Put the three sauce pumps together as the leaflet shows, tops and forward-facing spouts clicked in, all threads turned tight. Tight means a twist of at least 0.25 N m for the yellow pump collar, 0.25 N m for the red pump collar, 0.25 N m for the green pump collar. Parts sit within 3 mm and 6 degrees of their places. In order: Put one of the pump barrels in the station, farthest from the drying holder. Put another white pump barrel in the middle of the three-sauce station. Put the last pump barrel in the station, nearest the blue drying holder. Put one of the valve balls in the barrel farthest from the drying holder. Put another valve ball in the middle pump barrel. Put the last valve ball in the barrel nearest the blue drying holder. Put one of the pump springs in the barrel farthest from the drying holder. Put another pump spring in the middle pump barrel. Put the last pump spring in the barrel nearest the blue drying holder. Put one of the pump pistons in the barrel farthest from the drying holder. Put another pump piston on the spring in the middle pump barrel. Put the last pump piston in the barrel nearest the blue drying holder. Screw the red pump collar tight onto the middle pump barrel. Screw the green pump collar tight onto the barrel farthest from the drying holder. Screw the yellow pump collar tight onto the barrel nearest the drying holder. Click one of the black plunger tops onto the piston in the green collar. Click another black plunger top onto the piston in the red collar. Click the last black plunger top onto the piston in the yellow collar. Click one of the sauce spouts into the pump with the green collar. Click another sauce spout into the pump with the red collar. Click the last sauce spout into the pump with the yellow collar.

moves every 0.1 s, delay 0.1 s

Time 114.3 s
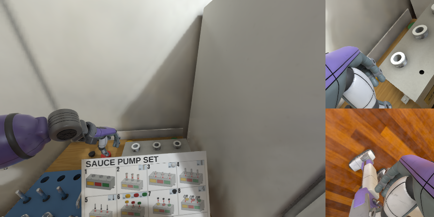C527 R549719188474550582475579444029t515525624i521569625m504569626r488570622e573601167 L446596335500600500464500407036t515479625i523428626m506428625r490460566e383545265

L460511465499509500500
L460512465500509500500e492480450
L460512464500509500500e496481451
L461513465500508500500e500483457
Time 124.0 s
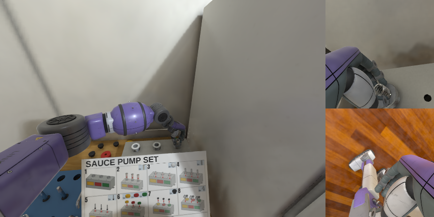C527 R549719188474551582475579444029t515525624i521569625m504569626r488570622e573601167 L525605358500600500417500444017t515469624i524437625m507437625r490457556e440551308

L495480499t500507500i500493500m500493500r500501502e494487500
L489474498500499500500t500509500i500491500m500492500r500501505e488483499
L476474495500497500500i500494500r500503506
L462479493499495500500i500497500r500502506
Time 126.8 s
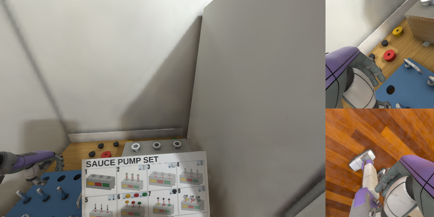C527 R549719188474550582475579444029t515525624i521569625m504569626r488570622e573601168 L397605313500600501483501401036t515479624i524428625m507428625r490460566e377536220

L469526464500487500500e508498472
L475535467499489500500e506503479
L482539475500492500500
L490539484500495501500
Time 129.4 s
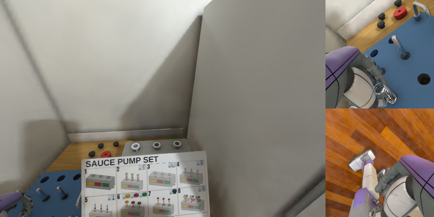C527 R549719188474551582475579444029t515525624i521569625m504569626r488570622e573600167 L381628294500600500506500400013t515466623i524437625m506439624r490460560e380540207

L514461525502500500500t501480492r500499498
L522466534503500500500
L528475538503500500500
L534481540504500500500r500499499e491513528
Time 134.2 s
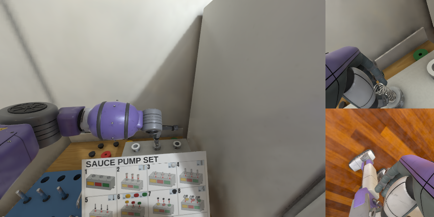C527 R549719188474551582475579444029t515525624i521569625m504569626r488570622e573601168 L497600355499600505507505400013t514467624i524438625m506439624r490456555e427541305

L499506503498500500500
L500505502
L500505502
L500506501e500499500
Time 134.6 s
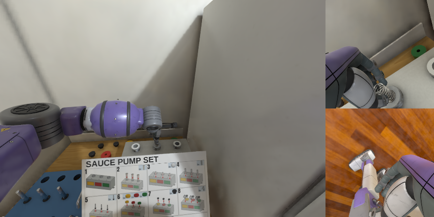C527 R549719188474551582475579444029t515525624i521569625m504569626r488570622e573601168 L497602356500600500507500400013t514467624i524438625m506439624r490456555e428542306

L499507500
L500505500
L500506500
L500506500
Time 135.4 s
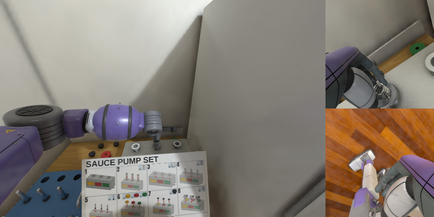C527 R549719188474551582475579444029t515525624i521569625m504569626r488570622e573601168 L497606357500600500507500400013t514467624i524438625m506439624r490456555e428543306

hold
L500499500t502486495i498508497m500506497
Lt500497499i499502499m500501499
L500498500t500501500i500499500m500499500
L500497500t500501500i500499500m500498500
L500493500t500501500i500498500m500498500
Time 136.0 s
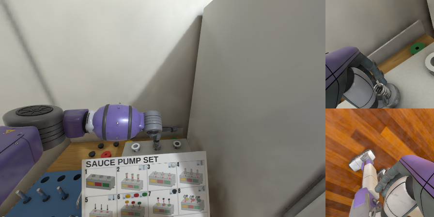C527 R549719188474551582475579444029t515525624i521569625m504569626r488570622e573601168 L497606357500600500507500400016t514468624i524437625m506438624r490456555e428543306

L499489500t500502500i500498500m500498500
L495480499t500508500i500493500m500493500r500501502
L488473498t501509500i500492500m500492500r500503506
L475474495i500495501m500493501r500503507
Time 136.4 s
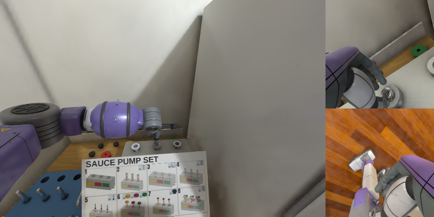C527 R549719188474551582475579444029t515525624i521569625m504569626r488570622e573601168 L496601356500600500507500400022t514471624i524434625m506435624r490457556e427541305

L461480492499499500500i500498501r500502507e466487483
L451488490499498500500m501499501r500500505
L446494489500497500500t500501501r500500503
L446500488500498500500
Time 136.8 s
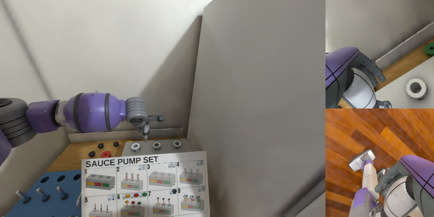C527 R548719188474550582475579444029t515525624i521569625m504569626r488570622e573601168 L482592354500600500508500400035t515478624i524428626m506428625r490460564e414536299

L447503487500498500500r500500501
L447506486499498500500
L445508485499498500500e464503459
L446508485500498500500e469503458
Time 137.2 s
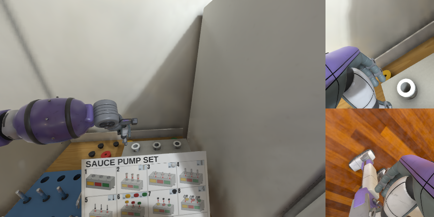C527 R549719188474550582475579444029t515525624i521569625m504569626r488570622e573601168 L459593349500600500511500401036t515479625i524428626m507428626r490460566e397539285

L447508484500497500500
L447509483
L447511481499498500500
L448509480500497500500
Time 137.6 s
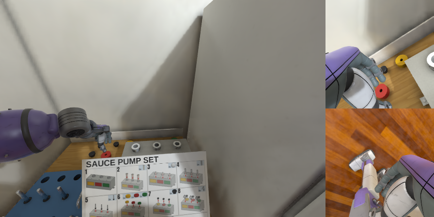C527 R549719188474551582475579444029t515525624i521569625m504569626r488570622e573601168 L437597343500600500514500401036t515479625i524428626m507428625r490460566e384541267

L450509480500497500500
L450509479500497500500e490504455
L450510477500497500500e491504456
L451510476500497500500e494505457
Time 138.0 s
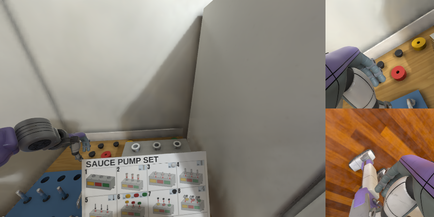C527 R549719188474551582475579444029t515525624i521569625m504569626r488570622e573601167 L415601335500600500518500402036t515479625i524428626m507428625r490460566e377542248

L452510475500497500500
L453511472499497500500
L455511470499497501500
L455511468500497501500e504501463
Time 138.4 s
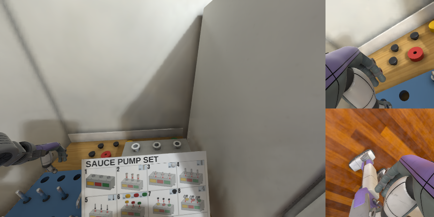C527 R549719188474551582475579444029t515525624i521569625m504569626r488570622e573601167 L395605324501600500522500402036t515479625i524428626m507428625r490460566e376543230

L457512467500497500500
L459513464500496500500
L463515463500496500500
L466520461500496500500e509500469
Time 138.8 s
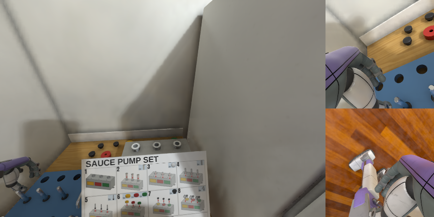C527 R549719188474551582475579444029t515525624i521569625m504569626r488570622e573600167 L377610311500600500526500404036t515479625i524428626m507428625r490460566e378542215

L471526462500497500500
L479531470500498500500
L486535478500498500500
L493533488
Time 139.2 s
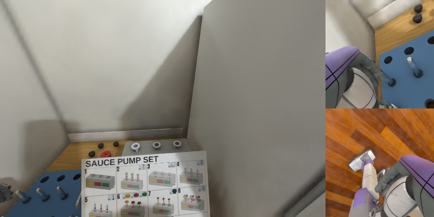C527 R549718188474551582475579444029t515525624i521569625m504569626r488570622e573600167 L364620296500600500531500405036t515479625i524428626m507428625r490460566e381542205

L497527495e499513504
L500519499
L500512500
L500506500
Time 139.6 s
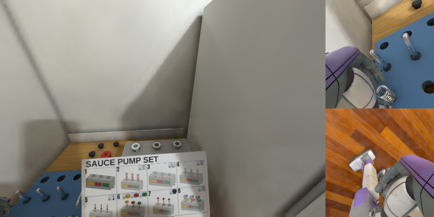C527 R549719188474550582475579444029t515525624i521569625m504569626r488570622e573601168 L362632293500600500532500405036t515479625i524428626m507428625r490460566e380546206

hold
hold
hold
Lt500493500i500507500m500506500
Lt500488500i500512500m500512500
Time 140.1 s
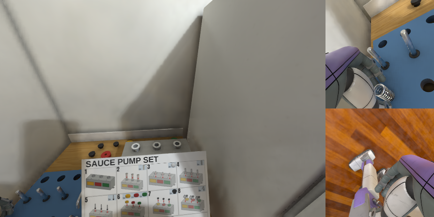C527 R549719188474551582475579444029t515525624i521569625m504569626r488570622e573601168 L362633293500600500532500405036t515479625i524428626m507428626r490460566e380547207

Lt500497499i499503499m500502499
Lt501488497i499506498m499506498r500500498
Lt500496500i500504500m500504500r500501500
Lt500498501i500503501m500504501r500500501
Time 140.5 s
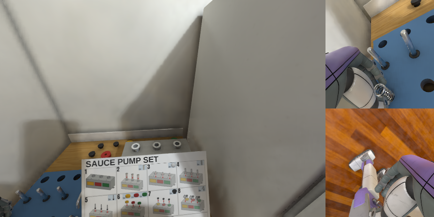C527 R549719188474551582475579444029t515525624i521569625m504569626r488570622e573601168 L362633293500600500532500405017t515468623i523437625m506436624r490460565e380547207

Lt500500499i499500500m500499500r500500501
Lt501488496i499503498m500503498r500499498
Lt502479492i499508497m499507496r500500497
Lt502478492i499510496m499510496r500500497
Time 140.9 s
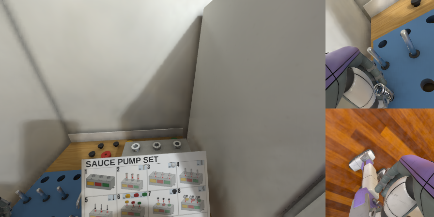C527 R549719188474551582475579444029t515525624i521569625m504569626r488570622e573601168 L362633293500600500532500405015t515467623i523437625m506437625r490459565e380547207

L500497500t502479492i498512496m499512495r500500497
L500492500r500500497
L501483500i498512496r500500497
L503472502m500510496r500500497
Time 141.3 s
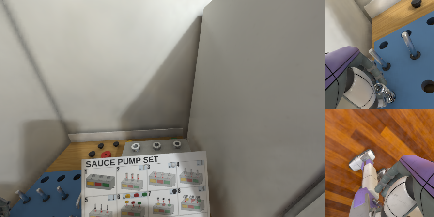C527 R549719188474551582475579444029t515525624i521569625m504569626r488570622e573601168 L362631293500600500532500405013t515466623i523438625m505439624r490460561e380546206

L510465506500501500500e503489491
L520462512501503500500t502479492r500499497e503493492
L531466518502505501500
L539472523503506501500
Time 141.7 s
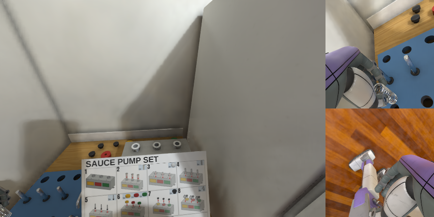C527 R549719188474550582475579444029t515525624i521569625m504569626r488570622e573601168 L368617296500600501529501404013t515466623i524438625m505438625r490459558e381542203

L544478526503506501500r500499499
L545483526503506500500e495509515
L547486527503507500500
L547488527503507500500
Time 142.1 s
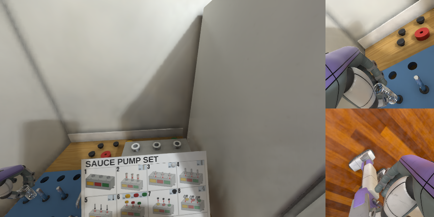C527 R548718187474551582475579443029t515525624i521569625m504569626r488570622e573600167 L386608306499600505521505402013t515466623i524438625m505438625r490458556e380542206

L548488528504507500500
L548489528504507500500
L546489527503507501500
L547488527503507500500
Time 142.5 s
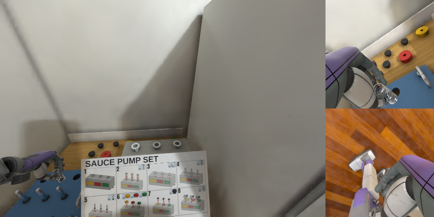C527 R549718188474551582475579444029t515525624i521569625m504569626r488570622e573600167 L406603317499599510511510401013t515466623i524438625m505438625r490458556e377544219

L547488527504507500500
L547489527504507500500
L546489527503506500500
L547489527503507500500
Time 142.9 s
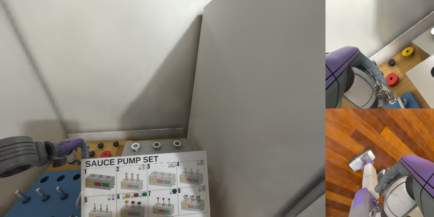C527 R549718188474551582475579444029t515525624i521569625m504569626r488570622e574600167 L426598328500599515501515401013t515466623i524438625m505438625r490458556e376543237

L546489527504507500500
L547488527504507500500e513492550
L547488527504506499500e518489551
L546489527504506499500
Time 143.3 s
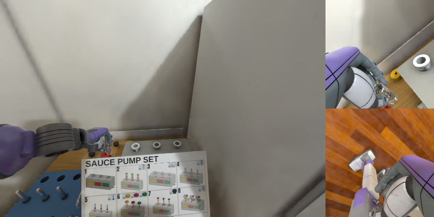C527 R549719188474550582475579444029t515525624i521569625m504569626r488570622e573601167 L446593340502598520492520402013t515466623i524438625m505438625r490458556e381542259

L544493526503506500500
L541496523503506500500
L533503518503505500500
L524510513502504499500
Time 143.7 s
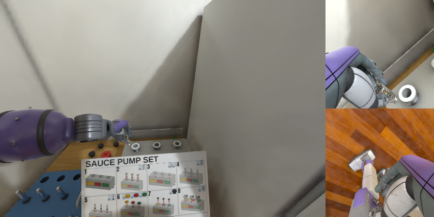C527 R548718188474551582475579444029t515525624i521569625m504569626r488570622e573600167 L464591350504597524484524404013t515466623i524438625m505438625r490458556e390537277

L514513508
L506511504501501499500
L502507501
L500504500
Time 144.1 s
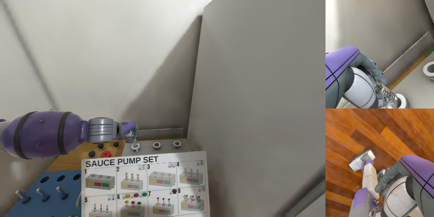C527 R549718188474551582475579444029t515525624i521569625m504569626r488570622e573600167 L469595353505597525481526405013t515466623i524438625m505438625r490458556e395539283

hold
hold
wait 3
L500501500500500501500
L500503500
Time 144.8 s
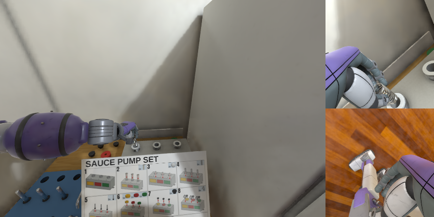C527 R549718188474551582475579444029t515525624i521569625m504569626r488570622e573600167 L469596353506597525481526405013t515466623i524438625m505438625r490458556e395539283

L500504500
L500504500
L499503498
L499502496
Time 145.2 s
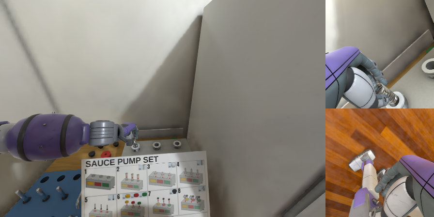C527 R549718188474551582475579444029t515525624i521569625m504569626r488570622e573600167 L469598353505597525481526405013t515466623i524438625m505438625r490458556e396540284

L499502495
L499502496499500500500
L500502499497500500500
L501502502493500501500
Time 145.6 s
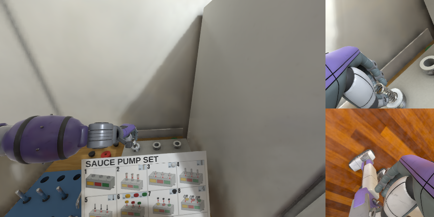C527 R549718188474551582475579444029t515525624i521569625m504569626r488570622e573600167 L469598351505597524481525405013t515466623i524438625m505438625r490458556e395540283

L501502505490500502500e508490509
L501501507488500502500
L502501508488500502500
L502502507489500502500
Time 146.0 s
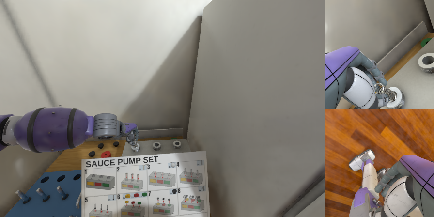C527 R549719188474551582475579444029t515525624i521569625m504569626r488570622e573601168 L469599353502599511481511402013t515466623i524438625m505438625r490458556e398537286

L501502506492500502500
L501503504495500501500i498513496m500511495r500499499
L500505503
L500506502
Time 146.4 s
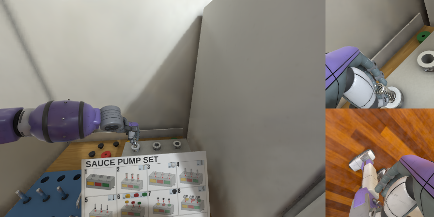C527 R549719188474551582475579444029t515525624i521569625m504569626r488570622e573601168 L470601354500600500480500402013t515466623i524438625m505439625r490457556e402536290

L500506501
L500506500
L500506500
L500506500
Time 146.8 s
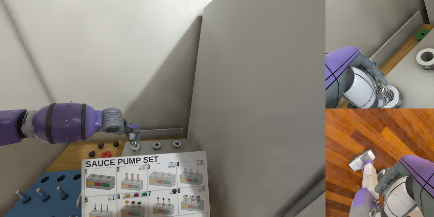C527 R549719188474551582475579444029t515525624i521569625m504569626r488570622e573601168 L470603355500600500480500402013t515466623i524438625m505439624r490457555e402537291

L500506500
L500506500
L500505500
hold
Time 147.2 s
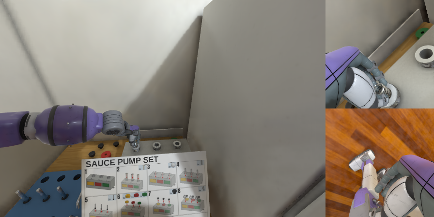C527 R549719188474551582475579444029t515525624i521569625m504569626r488570622e573601168 L470606355500600500481500402013t515466623i524438625m505439624r490457555e403538291

L500501500
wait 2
Lt501486495i498508497m500507497
L500499500t500497499i500502499m500502499
L500498500t500501500i500499500m500499500
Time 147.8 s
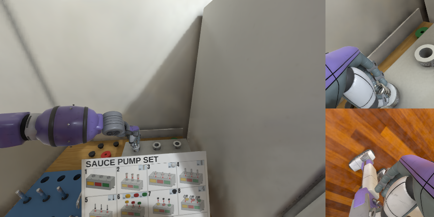C527 R549719188474551582475579444029t515525624i521569625m504569626r488570622e573601168 L470606355500600500481500402013t515466623i524438625m505439625r490457555e403538291

L500497500t500501500i500498500m500498500
L500494500t500501500i500498500m500498500
L499489500t500502500i500498500m500498500
L495483497t500507500i500494500m500493500r500501503e494490494
